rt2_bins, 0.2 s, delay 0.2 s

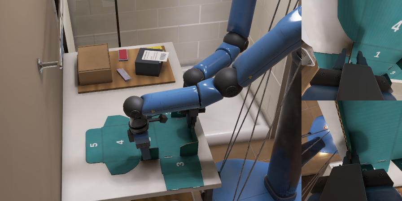R 385 5 884, 2 0 -100, 98 -18 2, 7. L 599 105 897, -14 3 -99, -18 -98 0, 36. Base. Camera 867 1162 2057, -20 -74 -64, -96 29 -3

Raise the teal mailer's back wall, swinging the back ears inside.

0 128 128 128 128 128 128 238 128 128 128 128 128 128 174 128 128 128
